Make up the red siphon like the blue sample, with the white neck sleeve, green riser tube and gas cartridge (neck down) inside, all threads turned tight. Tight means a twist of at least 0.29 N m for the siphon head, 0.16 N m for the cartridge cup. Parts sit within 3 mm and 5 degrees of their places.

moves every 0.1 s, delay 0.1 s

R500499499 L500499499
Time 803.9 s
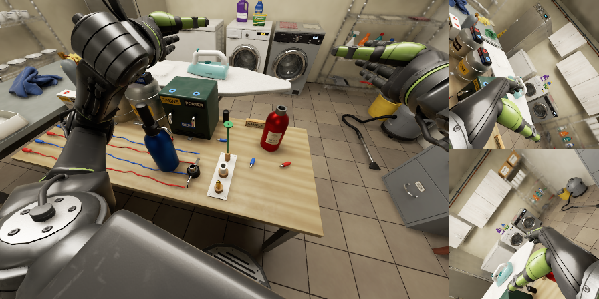C550 R565526333448505585585510552096t515488623i521606624m504606625r487607622l472604602e625559246 L480522360569503572572484432096t515512623i521394624m504394625r487393622l472396602e414568324 E524549

R500497499 L500497499
R500491498e500492500 L500491498e500492500
R500483498e500484499 L500483498e499484500
R500476498e500479500 L500476498e501478501
R500475499e499478501 L500474499e503478502
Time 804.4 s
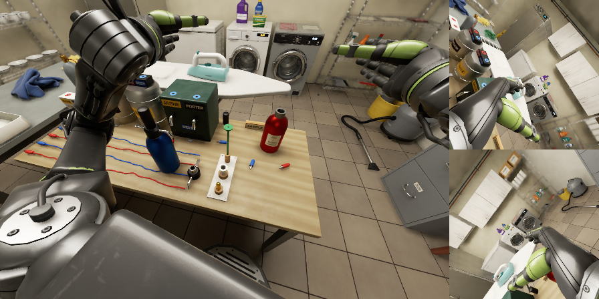C550 R565526333448505585585510552096t515488623i521606624m504606625r487607622l472604602e625560246 L480521360569503572572484432096t515512623i521394624m504394625r487393622l472396602e414569324 E524549

R500475499e500477501 L500474499e502478501
R500476499e500477500 L500476499e500478500
R500477498e500478500 L500477498e500478500
R500477498e500479500 L500478498e500479500
R500478498e500480500 L501479498e500480500
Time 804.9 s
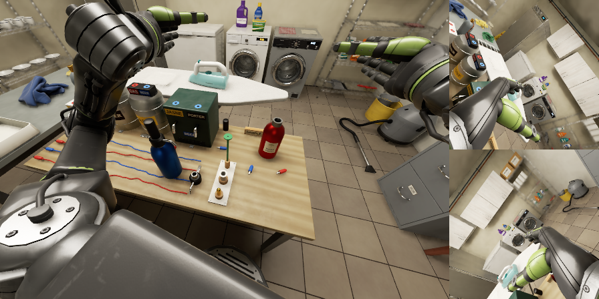C550 R565525333448505585585510552096t515488623i521606624m504606625r487607622l472604602e624559246 L480520360569503572572484432096t515512623i521394624m504394625r487393622l472396602e415568325 E524549

R500479499e500480499 L501479499e499479499
R500480499e501480499 L500480499e498480498
R500485498e501484498 L500485498e496484497
R500493498e501492498 L500492498
hold
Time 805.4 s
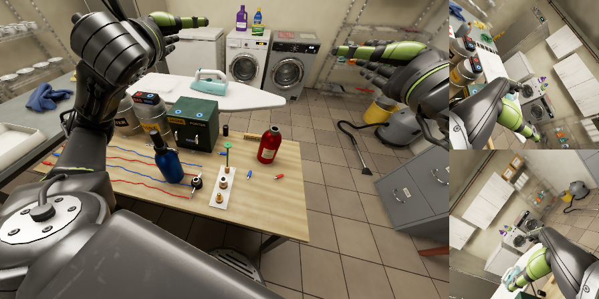C550 R565527333448505585585510552096t515488623i521606624m504606625r487607622l472604602e624560246 L480522359569503572572484432096t515512623i521394624m504394625r487393622l472396602e414569324 E524549

hold
hold
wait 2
R499499499
R495502499499498501500
R490508499497495501500
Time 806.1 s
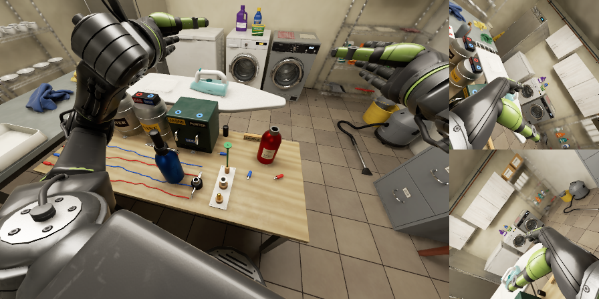C550 R565527333448505585585510552096t515488623i521606624m504606625r487607622l472604602e624559246 L480522360569503572572484432096t515512623i521394624m504394625r487393622l472396602e414568324 E524549

R484513499495492502500
R477518499493489503500
R471522498491486505500
R465525495489483506500
R460526491488480508500e496508505
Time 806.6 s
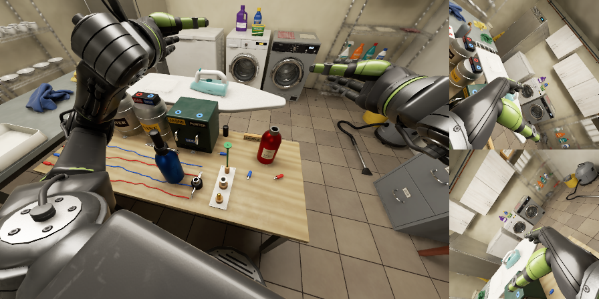C550 R554536333434511574574521564096t515488623i521606624m504606625r487607622l472604602e623562247 L480522360569503572572484432096t515512623i521394624m504394625r487393622l472396602e414568324 E524549

R456527486487478510500e498509503
R453526480487477512500e495511505
R451522475486476515500e494514506
R451517470485475518500e493515506
R453510467484475521500e493516506
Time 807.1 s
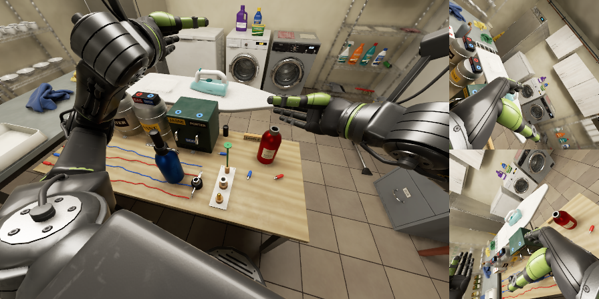C550 R529550323408507538536550579096t515488623i521606624m504606625r487607622l472604602e621568250 L480522360569503572572484432096t515512623i521394624m504394625r487393622l472396602e414568324 E524549

R456503464483476524500e492517506
R462495464482478527500e490517506
R468488467481480529500e490519505
R475483472480482531500e489521505
R482479478478485532500e488521504
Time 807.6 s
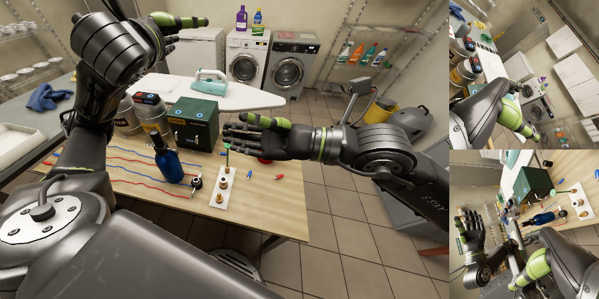C550 R506549305406467501474575560096t515488623i521606624m504606625r487607622l472604602e616577254 L480522360569503572572484432096t515512623i521394624m504394625r487393622l472396602e414568324 E524549

R490477487476488532500e488521503
R496478496475492531500e487522503
R501483505473495530500e486523502
R504489513471497528500e486522501
R505497520470500525500e486522500
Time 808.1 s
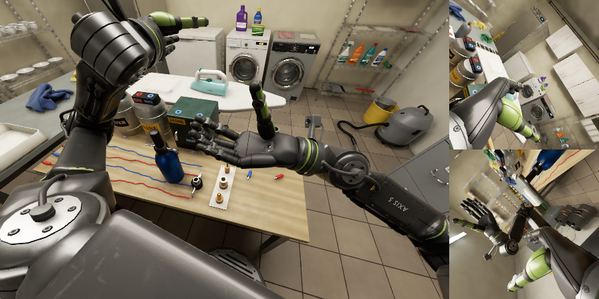C550 R502536301441420512423561519096t515488623i521606624m504606625r487607622l472604602e610588255 L480522360569503572572484432096t515512623i521394624m504394625r487393622l472396602e414568324 E524549

R505507523469501522500
R504515524468501519500e486519498
R502522524468502516500
R499530522468502513500
R496534518470501510500e487516498
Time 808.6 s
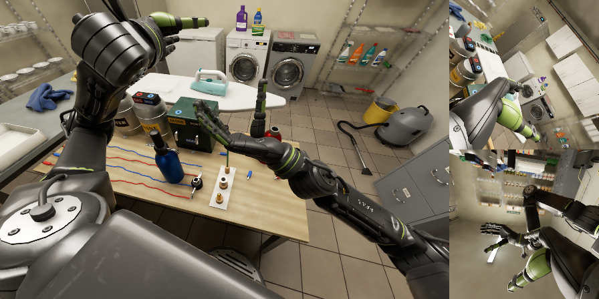C550 R506542316474424560404528494096t515488623i521606624m504606625r487607622l472604602e603599255 L480522360569503572572484432096t515512623i521394624m504394625r487393622l472396602e414568324 E524549

R494535513472501507500e488514498
R492536508474500504500e489512498
R491535504476499503500e491510498
R490532501479498502500e491509498
R491527498482498501500e492507498
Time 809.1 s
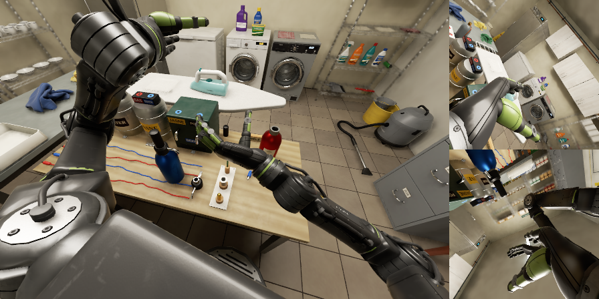C550 R502563324483461591401510486096t515488623i521606624m504606625r487607622l472604602e596606254 L480522360569503572572484432096t515512623i521394624m504394625r487393622l472396602e414568324 E524549

R492523496485498500500e494505499
R493518495488498500500e496504500
R495513496492499500500e497503500
R498508497495499500500e498502500
Re499500500
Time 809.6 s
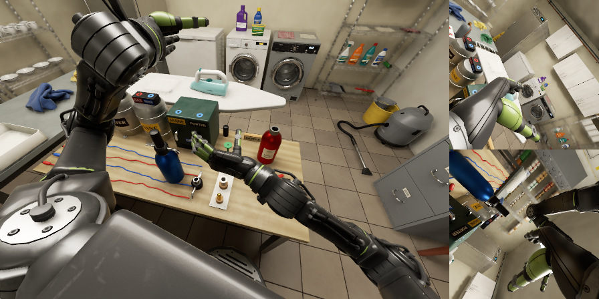C550 R498576323480486597402504481096t515488623i521606624m504606625r487607622l472604602e593609253 L480522360569503572572484432096t515512623i521394624m504394625r487393622l472396602e414568324 E524549

R501499498
hold
R500499498
hold
Rm500497500
Ri498500500m500480498r500487501l500497502
R501499499i496500500m500453483r500460494l502476507
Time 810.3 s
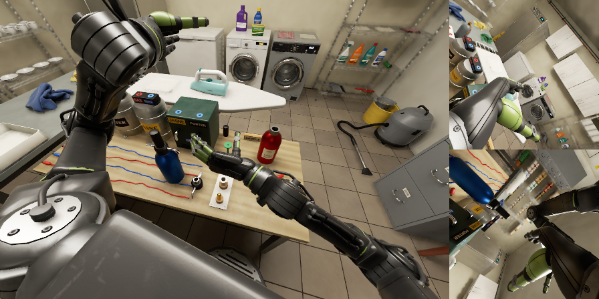C550 R497577323480488597402504480096t515488623i521606624m504606625r487607622l472604602e593610252 L480522360569503572572484432096t515512623i521394624m504394625r487393622l472396602e414568324 E524549

Ri495500500m502444459r502439468l506444494
Rm502460454r503448451l507439465
Ri498500500m502484466r502475452l504461454
Rr501495473l502489464
Rl500500488
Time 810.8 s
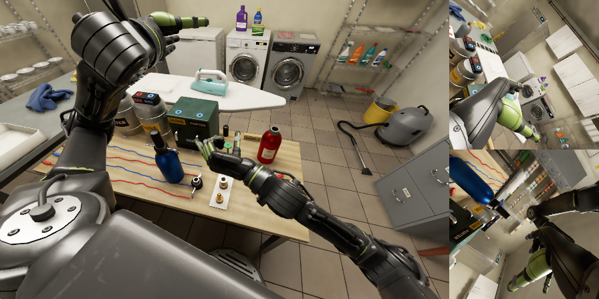C550 R498577323480488597402504480072t515488623i516604624m506544579r490540576l479538575e593610252 L480522360569503572572484432096t515512623i521394624m504394625r487393622l472396602e414568324 E524549

Rt500502501i500498501l501501494
R501502499498500499500t500512501i500489501
R501506500496499499500
R501513501492497498500t500513501i499486501
R502520502488496497500i499487500
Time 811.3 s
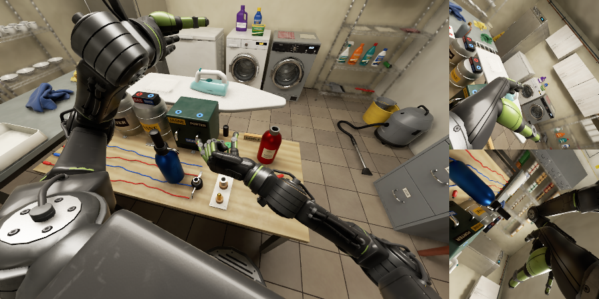C550 R498579323479491597402504479059t515496625i516596625m506544574r490540566l479539560e594609253 L480522360569503572572484432096t515512623i521394624m504394625r487393622l472396602e414568324 E524549

R503525504486496496500t500505498i500487500
R503528505484495496500t500509500i500497500
R503528504483494495500t500503500i500499500
R503528505484494495500t500512500i501487499m500500498r500500498l500500499
R502528505484495495500t500503500i500497500m500499500r500500499l500501500
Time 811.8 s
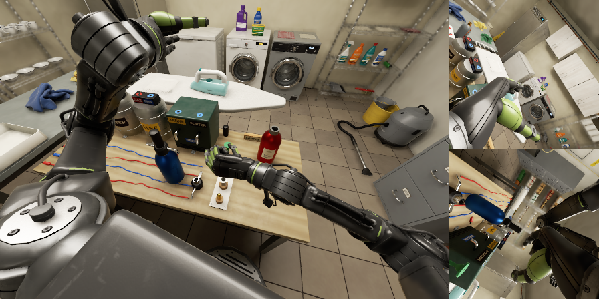C550 R498594326470518594405504469040t515509625i515584626m506544574r490540566l479539559e602597258 L480522360569503572572484432096t515512623i521394624m504394625r487393622l472396602e414568324 E524549

R502528505484495494500l500500501
R502528505484495493500t499500500m500500501r500500501l500500501e502459521
R503529506484495493500e497455523
R503529506484495493500t500501500e491458523
R503528507484495493500e488474518
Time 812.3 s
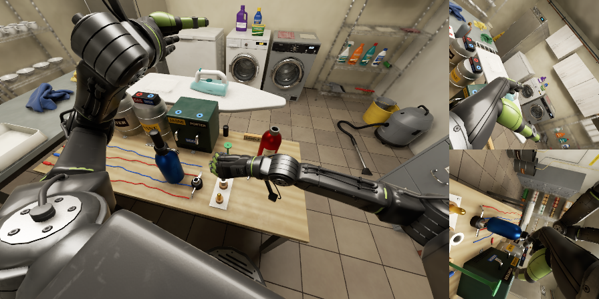C550 R498612329465548581409503459034t515513625i515580626m506543574r490540566l478539560e604576269 L480522359569503572572484432096t515512623i521394624m504394625r487393622l472396602e414568324 E524549

R502528506484495493500e483500513
R501528505484495493500e481514510
R500528504484494493500e478516510
R500528505485494492500
R500527506486495492500
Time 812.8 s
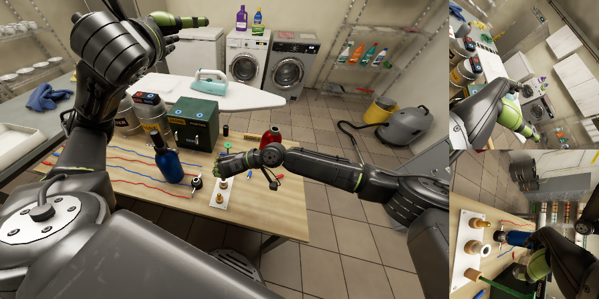C550 R500629332467574559414502449034t515513625i515580626m506544574r490540566l478539560e595574276 L480522359569503572572484432096t515512623i521394624m504394625r487393622l472396602e414568324 E524549

R500526505487496492500
R501520504490497494500
R501513502493497496500
R501506500
R501501499499500499500
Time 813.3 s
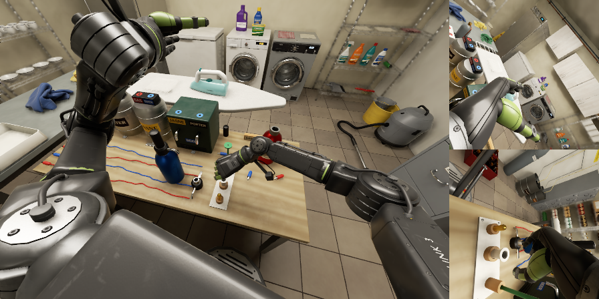C550 R500642334472588538419500442034t515513625i515580626m506544574r490540566l478539560e582580281 L480522359569503572572484432096t515512623i521394624m504394625r487393622l472396602e414568324 E524549

R501499499
hold
hold
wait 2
R501497498
hold
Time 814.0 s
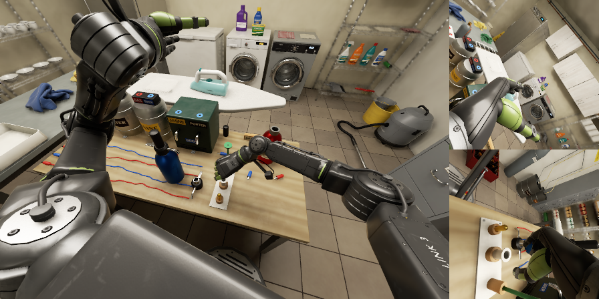C550 R500643334473589537419500442034t515513625i515580626m506544574r490540566l478539560e581580281 L480522359569503572572484432096t515512623i521394624m504394625r487393622l472396602e414568324 E524549

hold
R500499498
hold
R501501498
R502505498
R502510498
R501515498e495506500
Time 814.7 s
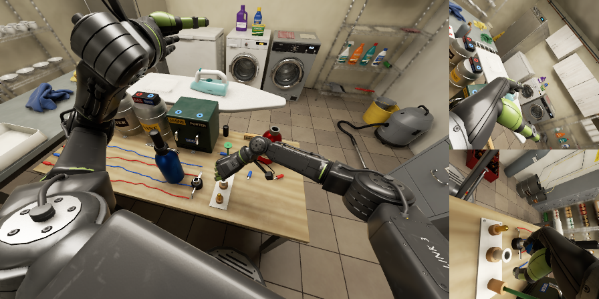C550 R500644333473589537419500442034t515513625i515580626m506544574r490540566l478539560e581580281 L480522359569503572572484432096t515512623i521394624m504394625r487393622l472396602e414568324 E524549

R500518499t500501500i500499500
R500519499t500505499i500495499m500500499r500500499l501500499
R501518499t500501500i500499500m501500500r500501500
R501514499t500505500i500495500m500500499r500500499
R500510499t500501500i500499500m500500501r500500501
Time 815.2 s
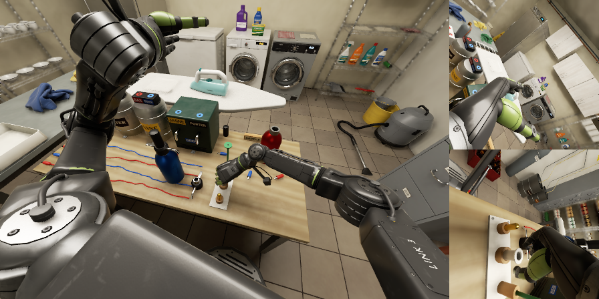C550 R501654333473589537419500442029t515516624i515577625m506544574r490540566l479539559e579585280 L480522359569503572572484432096t515512623i521394624m504394625r487393622l472396602e414568324 E524549

Rt500505499i500494499m500500499r500500499
Rt500499500i500501500m500500501r500500501l500500501
R501499499t500501500i500499500
Rt500503501i500497501
Rt500504500i500496500
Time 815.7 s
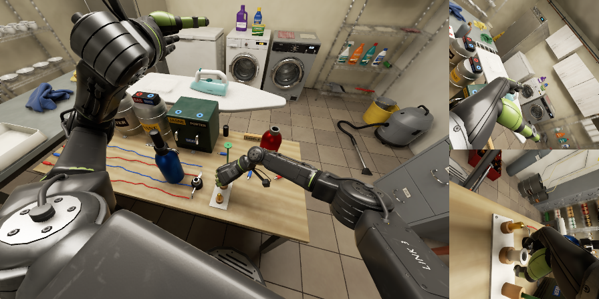C550 R500657333473589537419500442026t515518624i515575625m506544574r490540566l479539560e577587279 L480522359569503572572484432096t515512623i521394624m504394625r487393622l472396602e414568324 E524549

Rt500505500i500495500
Rt500505500i500494500
hold
Rt500504500i500495500
Rt500505500i500494500
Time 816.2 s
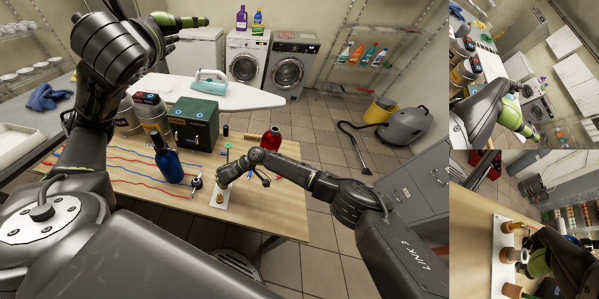C550 R500657333473589537419500442015t515525625i515567626m506544575r490540566l479539560e577587279 L480522359569503572572484432096t515512623i521394624m504394625r487393622l472396602e414568324 E524549

Rt500505500i500494500
Rt500503499i500497499m500500499r500500499l500500499
Rt500506498i501494498m500500497r500500497l500500498
Rt500507498l501500497
Rt500509498i501492498m500500497r500500497
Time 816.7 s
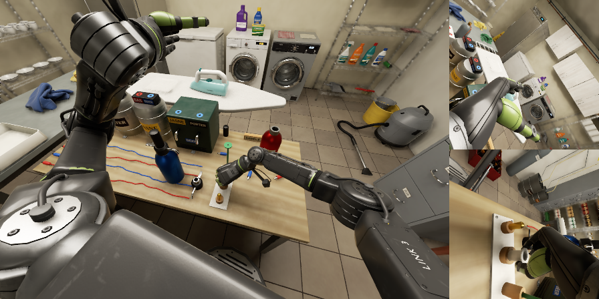C550 R500657333473589537419500442012t515527624i515565625m506544573r490540565l479539559e577587279 L480522359569503572572484432096t515512623i521394624m504394625r487393622l472396602e414568324 E524549

R501496498m500500497r500500497l501500497
R501493498
R500486499m500500497r500500497l500500498
R500476499
R501466499m500500497r500501498l500501498e509477506
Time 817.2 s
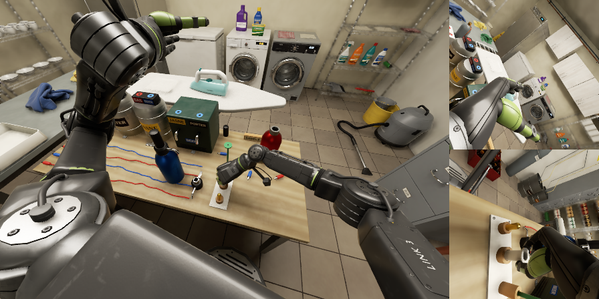C550 R500653333473589537419500442011t515528624i515564625m507544569r490540561l479539555e579586279 L480522359569503572572484432096t515512623i521394624m504394625r487393622l472396602e414568324 E524549

R501458499e511472506
R503452499500501500500
R504449500500502500500m500500498r499501499l500501499
R504447501500503500500
R504447501e508468502
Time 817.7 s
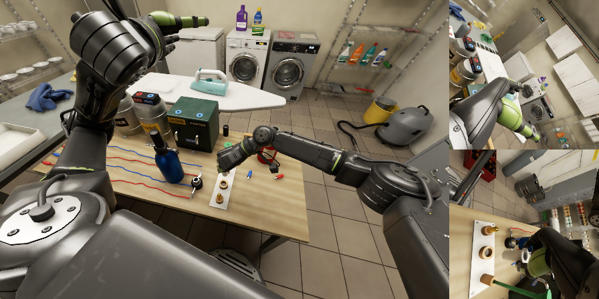C550 R502628334474589538417500444011t515528624i515564625m507544566r490541559l479541553e585572282 L480521359569503572572484432096t515512623i521394624m504394625r487393622l472396602e414568324 E524549

R506448503500503500500
R508450504500505500500
R514457508500507500500
R521466513500511500500e510478495
R528477518500515500500e513484493
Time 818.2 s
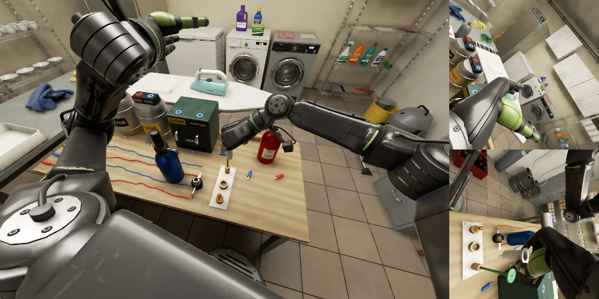C550 R507603338478589541412500452011t515528624i515564625m507544565r490541558l478541553e590557281 L480522359569503572572484432096t515512623i521394624m504394625r487393622l472396602e414568324 E524549

R532488521500517501500e513489492
R533496523500518501500t502507499r500501499
R534498523500518500500
R534496524501518500500
R534499524501518500500
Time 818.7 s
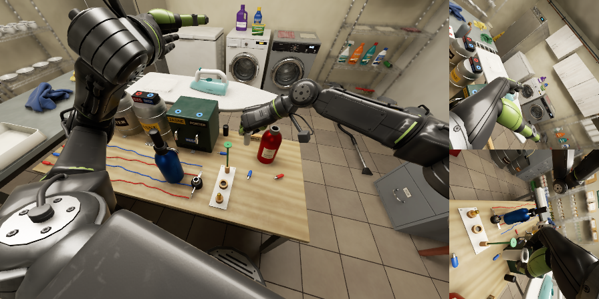C550 R525598351492589545401500483012t516528624i515564625m507544565r490542558l478541553e597550277 L480521359569503572572484432096t515512623i521394624m504394625r487393622l472396602e415568324 E524549

R534499523501518500500e506493495
R534499523500518500500
R534498524500518500500
R534499524501518500500
R533498522501518500500
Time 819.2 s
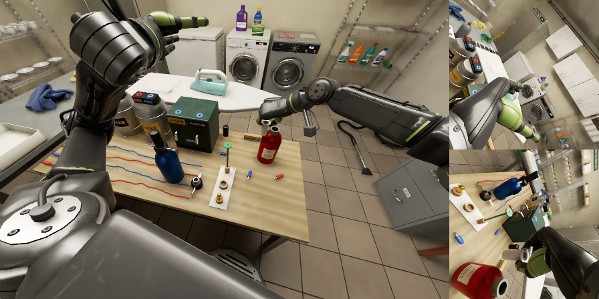C550 R544599364508589545401500517012t516528625i515564625m507544565r490542558l478541553e600548275 L480522359569503572572484432096t515512623i521394624m504394625r487393622l472396602e414568324 E524549

R531499521501517500500e496494502
R524499516500513499500
R516499511500509499500t500508498i501492498
R508500505501505500500
hold
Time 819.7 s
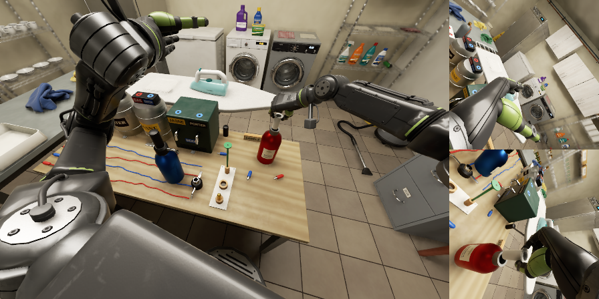C550 R557599374519589542409500541011t516528624i515564625m507544565r490542558l478541553e598546276 L480522359569503572572484432096t515512623i521394624m504394625r487393622l472396602e414568324 E524549

Rm500501500
R501498498
hold
R502501501501500500500
R504505505503500500500
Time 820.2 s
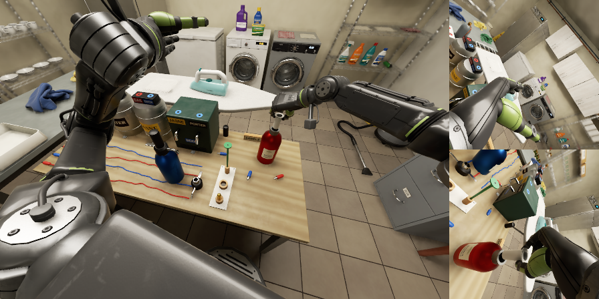C550 R558599374519588543409500541012t516528624i515565625m507545565r490542558l478541553e598546276 L480522359569503572572484432096t515512623i521394624m504394625r487393622l472396602e414568324 E524549

R505509506503500500500
R504511504502500500500
R502514501
R501516500
R501519499
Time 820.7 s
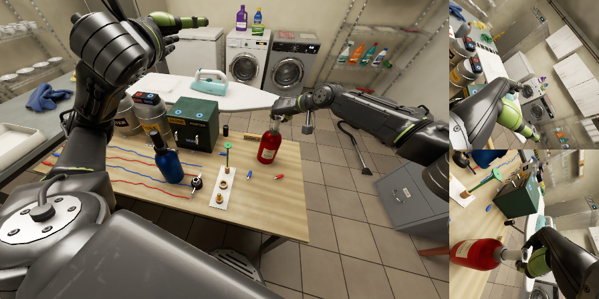C550 R560606377519587546409498541012t516528624i515565625m507545565r490542558l478541553e597551277 L480522359569503572572484432096t515512623i521394624m504394625r487393622l472396602e414568324 E524549

R500520498
R500517498501500500500
R501512498t500507498
R501505498t500503499i501497499
Rt500499500i500501500
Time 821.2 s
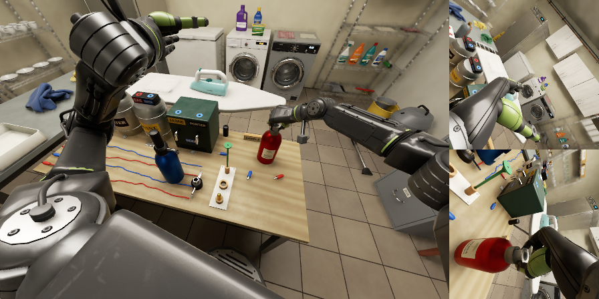C550 R560615377519587546409498541012t516528624i515565625m507545565r490542558l478541553e597557277 L480522359569503572572484432096t515512623i521394624m504394625r487393622l472396602e414568324 E524549

R500499498t500497500i500503500
Rt500496500i500504500
Rt500488500i500513500m500499503r500500502l500500502
Rt500490500i500511500m500499505r500500503
Ri500507500m500500506r500500504l501498503
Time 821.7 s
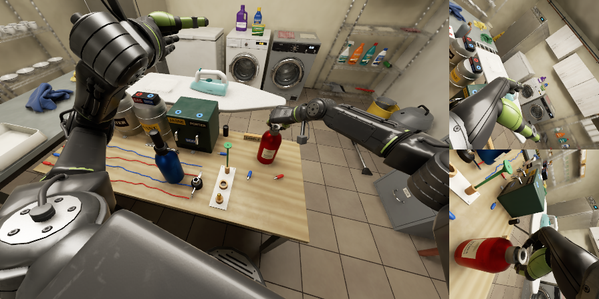C550 R560615377519587546409498541024t515520624i515574626m507544566r490542559l478541554e597558277 L480522359569503572572484432096t515512623i521394624m504394625r487393622l472396602e414568324 E524549

Rt500498500m500500506r500500503l501498503
Rl500500503
Rr500500502l500500503
Rm499500501r500500502
hold
Rm500500501r500499501l500500501
